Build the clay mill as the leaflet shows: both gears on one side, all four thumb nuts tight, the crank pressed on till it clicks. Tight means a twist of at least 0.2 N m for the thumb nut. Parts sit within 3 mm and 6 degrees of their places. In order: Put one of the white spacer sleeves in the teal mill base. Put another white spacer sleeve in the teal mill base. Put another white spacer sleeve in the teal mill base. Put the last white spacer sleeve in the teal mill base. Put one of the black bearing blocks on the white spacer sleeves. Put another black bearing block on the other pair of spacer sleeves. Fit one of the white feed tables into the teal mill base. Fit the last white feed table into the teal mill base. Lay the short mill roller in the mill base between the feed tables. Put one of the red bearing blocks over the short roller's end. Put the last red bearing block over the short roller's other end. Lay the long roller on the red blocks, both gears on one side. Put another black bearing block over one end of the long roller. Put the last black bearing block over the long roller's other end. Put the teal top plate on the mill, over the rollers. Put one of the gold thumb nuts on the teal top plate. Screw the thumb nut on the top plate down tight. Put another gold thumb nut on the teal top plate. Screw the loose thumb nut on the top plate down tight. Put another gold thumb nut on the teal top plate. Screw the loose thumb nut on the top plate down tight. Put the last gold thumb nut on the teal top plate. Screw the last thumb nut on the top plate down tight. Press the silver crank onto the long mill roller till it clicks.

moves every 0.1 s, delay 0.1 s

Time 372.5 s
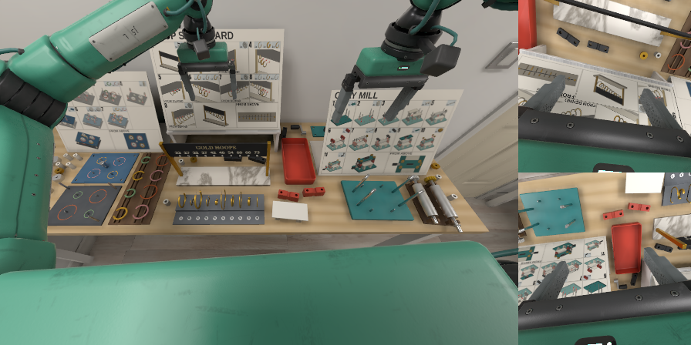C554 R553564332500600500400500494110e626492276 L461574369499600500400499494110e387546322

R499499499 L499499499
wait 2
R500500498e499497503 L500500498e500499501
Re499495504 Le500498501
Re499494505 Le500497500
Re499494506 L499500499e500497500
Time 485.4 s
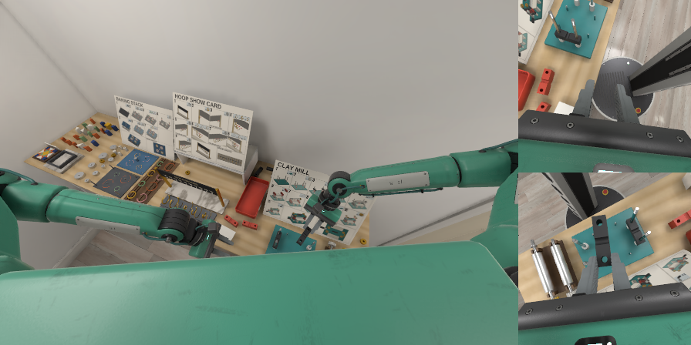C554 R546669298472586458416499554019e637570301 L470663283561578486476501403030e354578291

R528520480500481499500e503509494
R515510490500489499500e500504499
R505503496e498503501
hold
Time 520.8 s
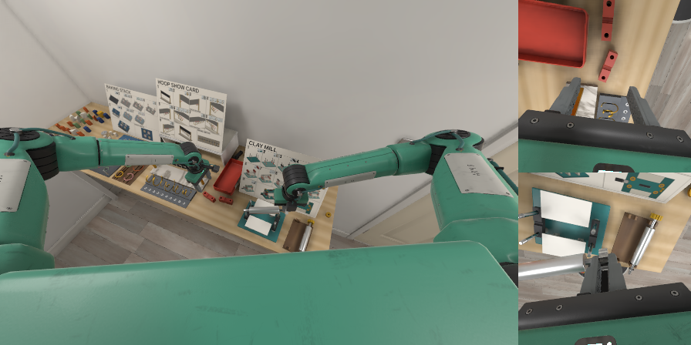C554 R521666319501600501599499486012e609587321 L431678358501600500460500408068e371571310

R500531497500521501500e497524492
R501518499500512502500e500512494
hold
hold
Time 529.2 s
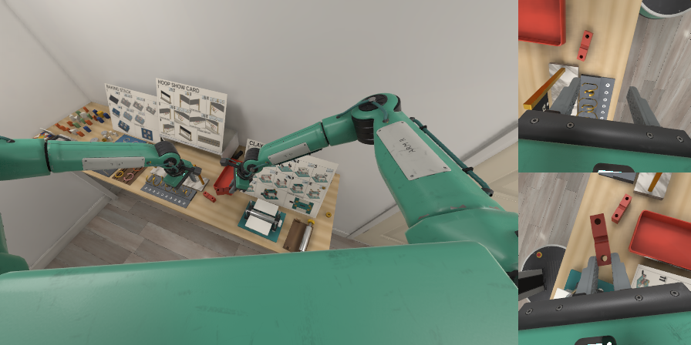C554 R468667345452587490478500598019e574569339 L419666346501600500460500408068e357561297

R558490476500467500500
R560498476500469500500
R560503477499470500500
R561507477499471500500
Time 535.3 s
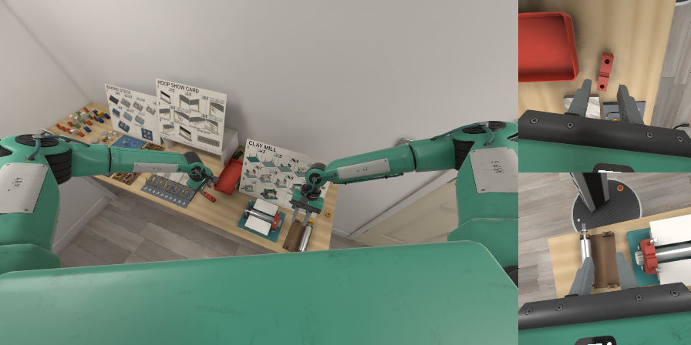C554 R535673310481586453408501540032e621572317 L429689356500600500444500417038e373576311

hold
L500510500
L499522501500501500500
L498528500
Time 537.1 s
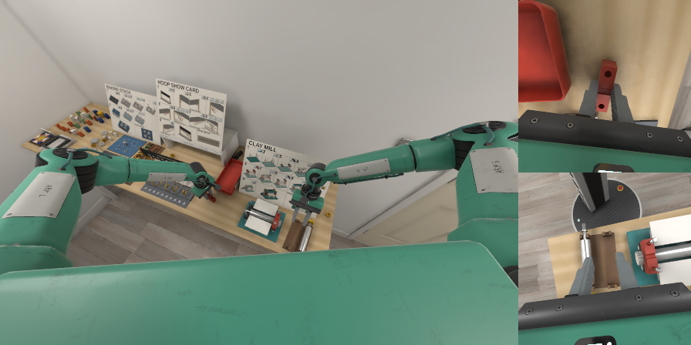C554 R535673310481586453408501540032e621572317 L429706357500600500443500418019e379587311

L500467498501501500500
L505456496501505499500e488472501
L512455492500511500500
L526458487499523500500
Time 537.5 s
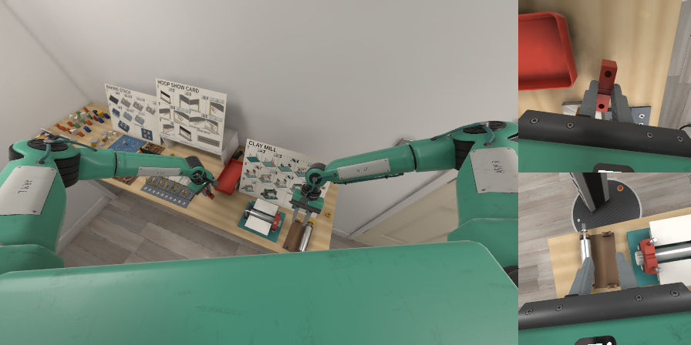C554 R535672310481586453408501540032e621572317 L431690356500600501437501422019e374576311

L539464482499533500500
L546469479500537500500
L547472478500538500500
L547478477500539501500e527485519
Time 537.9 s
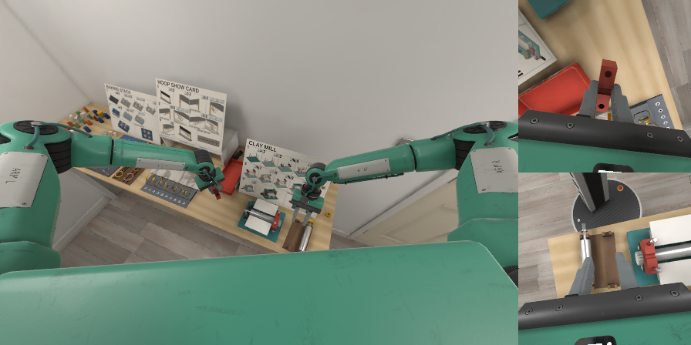C554 R535672310481586453408501540032e621572317 L448676348501600500407501464019e379568316

L549484477500539500500e534488521
L551490477500538500500e537495520
L550495477500536500500e539502518
L543498480500530500500e536502515
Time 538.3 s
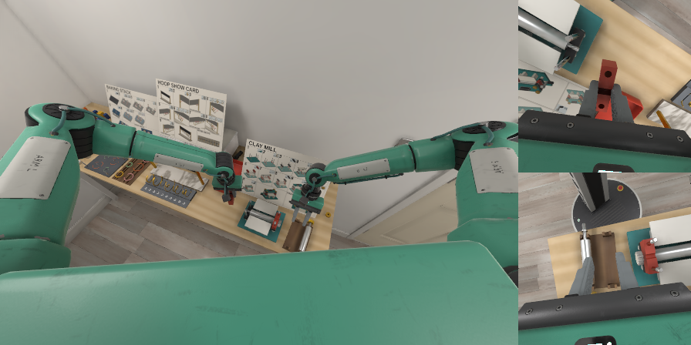C554 R535673310481586453408501540032e620572317 L470672339500600500402500519019e394566325

L531499485500522499500
L516499491500512499500
hold
hold
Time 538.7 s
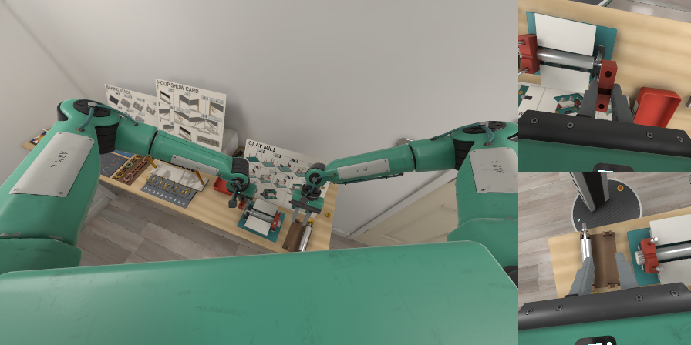C554 R535673310480586453408501540032e620572317 L478672335500600500408500539019e401566327

hold
hold
L500499499
L504501497500500501500
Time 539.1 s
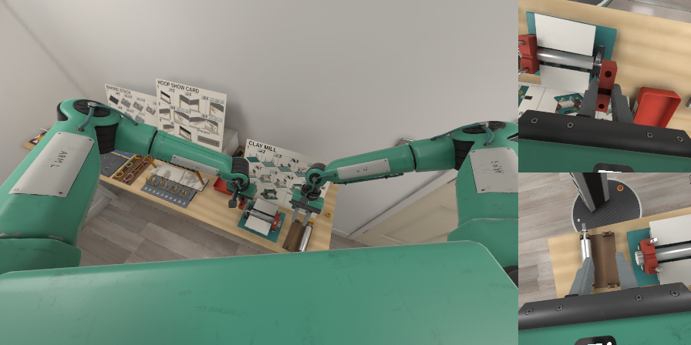C554 R535673310481586453408501540032e620572317 L478672335500600500408500539019e401566327

L510505494
L511508494500500501500
L506508496
L501507498
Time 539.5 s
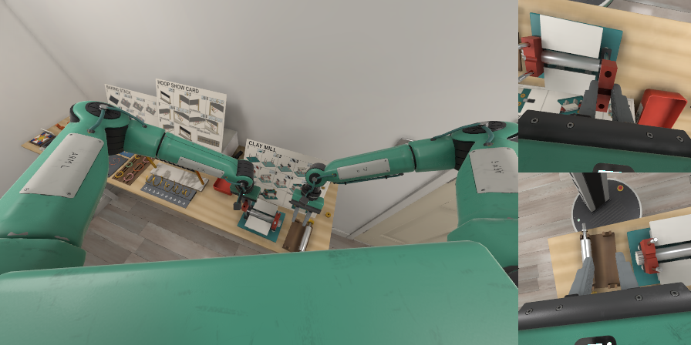C554 R535673310480586453408501540032e620572317 L482676334499600500408499539019e405569328

L499506499
L499504499
hold
hold
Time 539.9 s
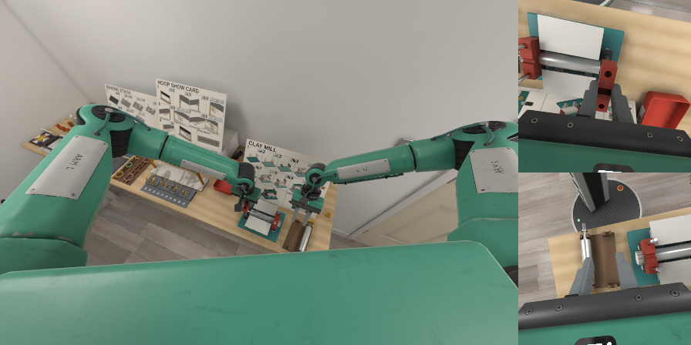C554 R535673310481586453408501540032e620572317 L482678334499600500408499539019e406570328

hold
L499512499
L499526499
L499533499
L499530500
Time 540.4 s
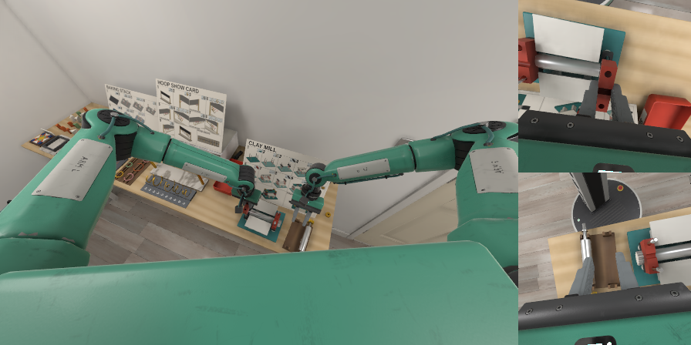C554 R535673310481586453408501540032e620572317 L482687334499600499408499539019e408577328

L499523499
L499515499
L499507499
L499502499501500500514
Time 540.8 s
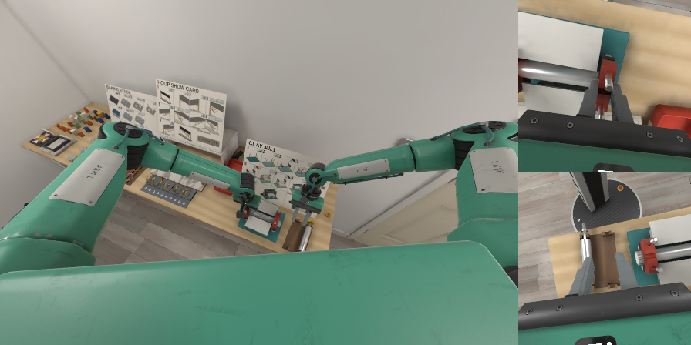C554 R535673310481586453408501540032e620572317 L482694334499600500408499539019e410582327

L499502499501500500513
L499500499500500500500
hold
R500501498502500499514 L499496499
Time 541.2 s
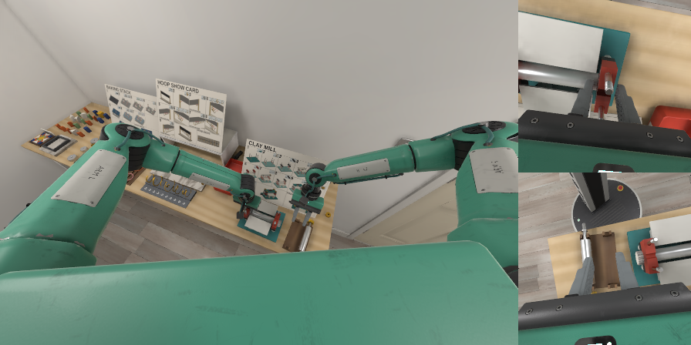C554 R535673310481586453408501540032e620572317 L481694334499600500408499539032e410582327

R506510494509501496500 L499485499
R513520489517501492500e506506494 L499471499
R521529486524502489500e508514490 L500461499
R525532485526502488500e508519489 L500456500
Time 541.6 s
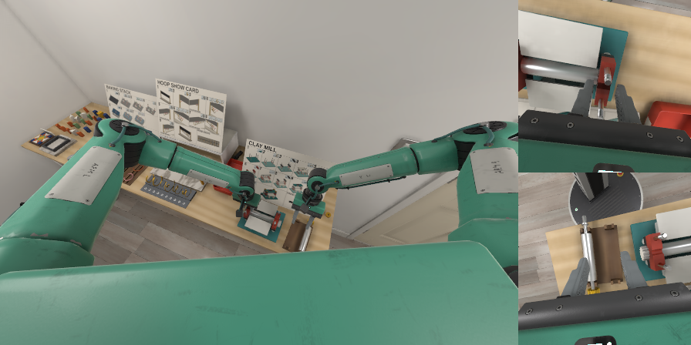C554 R539679307487594469409501541046e623575315 L482686334499600500408499539032e407575328

R523528488523502490500e508524486 L499453507
R517521491518502492500e508528483 L496453515
R510512495511501495500e507519487 L494453524
L493453529
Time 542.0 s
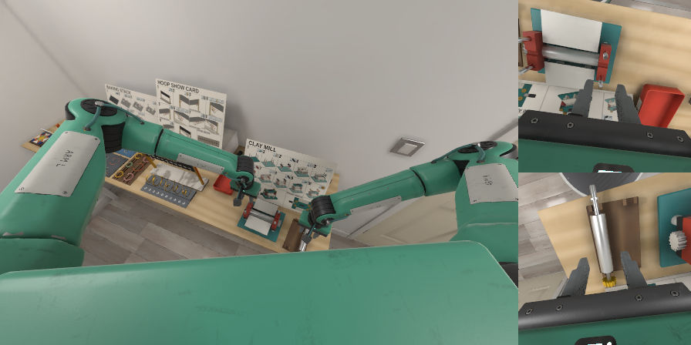C554 R548690303500600499410500544046e626584309 L480664340499600500408499539032e402561328

L493453533
L492453533e493471497
L492454532
L494455531
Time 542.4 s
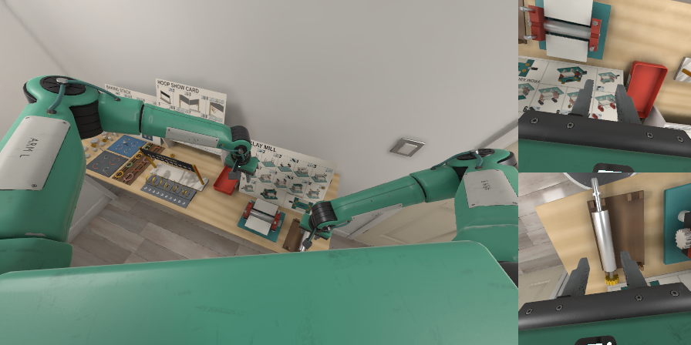C554 R548690303500600500410501544046e626584308 L478646352499600500408499539032e399549327

L495463525
L495472518
L496485510
L498494503
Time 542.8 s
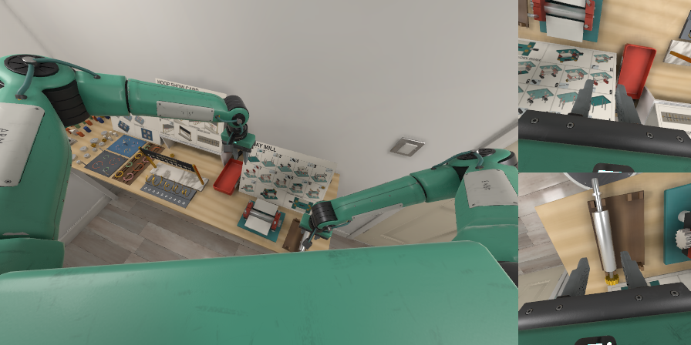C554 R548690303500600500410500544046e626584308 L476632362499600499408499539032e398544326

hold
hold
hold
hold
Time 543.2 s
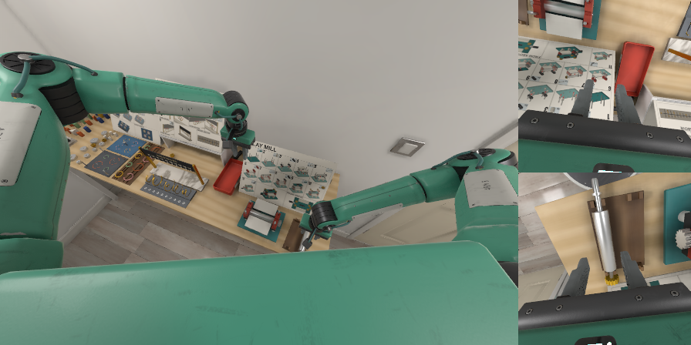C554 R548690303500600500410501544046e626584308 L476632363499600500408499539032e398544326

L498500499
R498499499
hold
hold
hold
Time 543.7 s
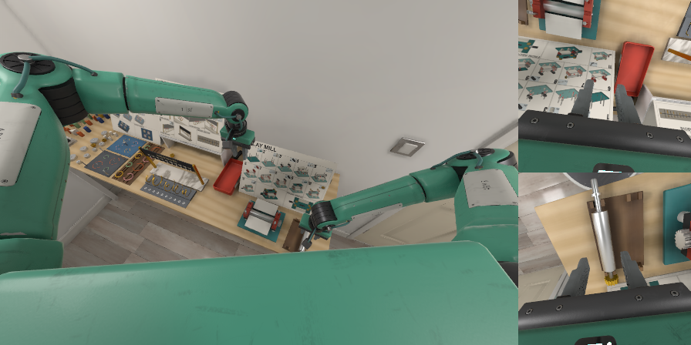C554 R548690303500600500410501544046e626584309 L476632363499600500408499539032e398544326

R499511498
R498522498501500501500
R498528499
R499528499
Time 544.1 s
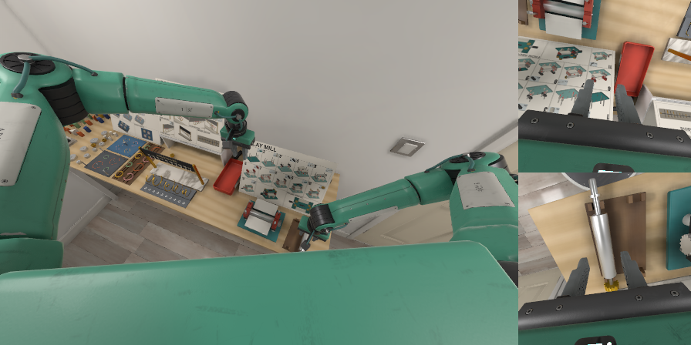C554 R547699303500600500410499544046e624589308 L476632363499600500408499539032e398544326

R499525499500501500500
R499520499
R499513499
R499506499
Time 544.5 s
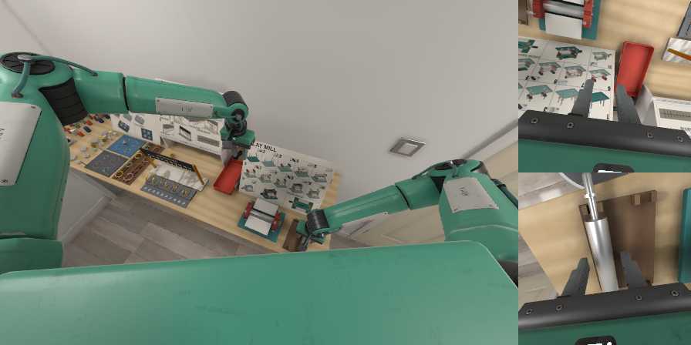C554 R547707303500600500410500544046e621595308 L476632363499600500408499539032e398544326

Re497499503
hold
hold
R500499499500500500460
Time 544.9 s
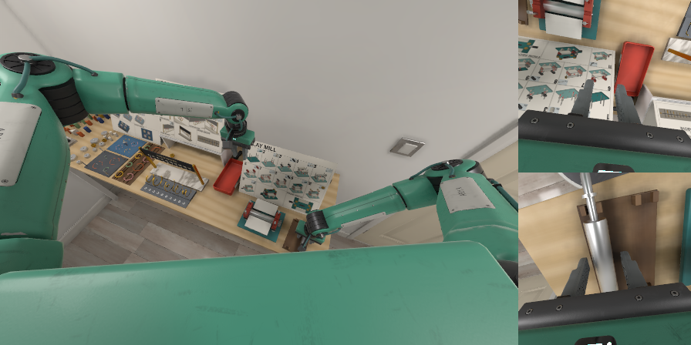C554 R547707303500600500410499544046e620595309 L476632363499600500408499539032e398544326

R500499499500500500460
R500499499500500500460
hold
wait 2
R499485498
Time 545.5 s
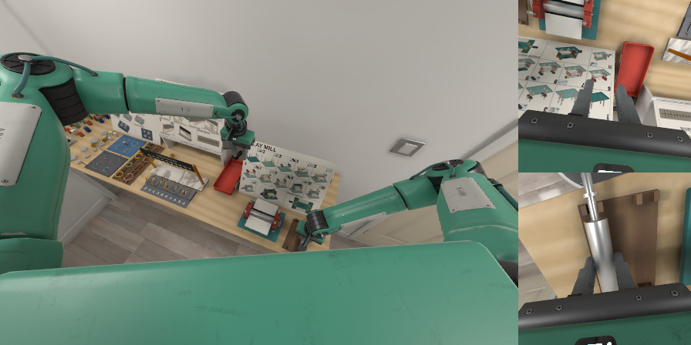C554 R547707303499600500410499544027e621595309 L476632363499600500408499539032e398544326

R499470499500500499500
R496459501500503499500
R491455502500507499500
R480454507500517500500e498485508
